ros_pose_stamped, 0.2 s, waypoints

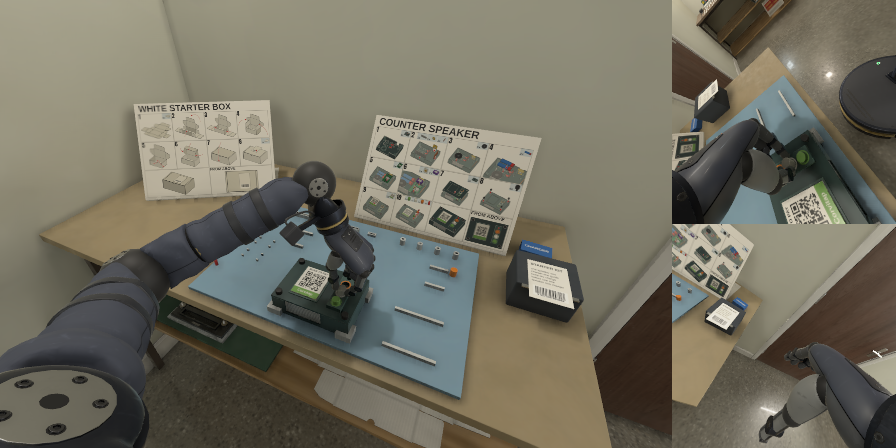R 500 -305 312, 0 0 -100, 100 0 0, 96, tips 15 -12 123, 21 106 124, 4 106 125, -13 107 122, -28 104 102. L 482 264 86, -4 21 -98, -15 97 21, 4, tips 15 -33 124, 16 -59 125, 7 -45 63, -10 -43 56, -22 -42 51. Base. Head 33 37. Camera 123 47 559, 67 43 -60, 54 -84 0
right_pose: {position: {x: 0.5002, y: -0.3045, z: 0.3118}, orientation: {x: -0.707, y: -0.707, z: 0.000, w: 0.000}}
right_gripper: {position: 0.0960}
right_thumb: {thumb_x: 0.0149, thumb_y: -0.0120, thumb_z: 0.1231}
right_index: {index_x: 0.0211, index_y: 0.1056, index_z: 0.1242}
right_middle: {middle_x: 0.0039, middle_y: 0.1063, middle_z: 0.1253}
right_ring: {ring_x: -0.0125, ring_y: 0.1067, ring_z: 0.1216}
right_little: {little_x: -0.0281, little_y: 0.1044, little_z: 0.1022}
left_pose: {position: {x: 0.4821, y: 0.2644, z: 0.0859}, orientation: {x: 0.078, y: -0.991, z: -0.106, w: 0.010}}
left_gripper: {position: 0.0037}
left_thumb: {thumb_x: 0.0153, thumb_y: -0.0334, thumb_z: 0.1239}
left_index: {index_x: 0.0156, index_y: -0.0594, index_z: 0.1252}
left_middle: {middle_x: 0.0065, middle_y: -0.0450, middle_z: 0.0632}
left_ring: {ring_x: -0.0100, ring_y: -0.0434, ring_z: 0.0565}
left_little: {little_x: -0.0219, little_y: -0.0420, little_z: 0.0512}
base: {forward: 0.0000, left: 0.0000, turn_left: 0.000}
head: {pan: 0.575, tilt: 0.645}

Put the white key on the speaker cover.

right_pose: {position: {x: 0.4998, y: -0.3043, z: 0.3121}, orientation: {x: -0.707, y: -0.707, z: 0.000, w: 0.000}}
left_pose: {position: {x: 0.4820, y: 0.2638, z: 0.0860}, orientation: {x: 0.078, y: -0.995, z: -0.062, w: 0.009}}
left_gripper: {position: 0.0004}
left_thumb: {thumb_x: 0.0162, thumb_y: -0.0423, thumb_z: 0.1212}
left_index: {index_x: 0.0166, index_y: -0.0518, index_z: 0.1233}
left_middle: {middle_x: 0.0064, middle_y: -0.0450, middle_z: 0.0636}
left_ring: {ring_x: -0.0101, ring_y: -0.0429, ring_z: 0.0566}
left_little: {little_x: -0.0215, little_y: -0.0420, little_z: 0.0511}
base: {forward: 0.0001, left: 0.0000, turn_left: -0.001}
head: {pan: 0.573, tilt: 0.645}
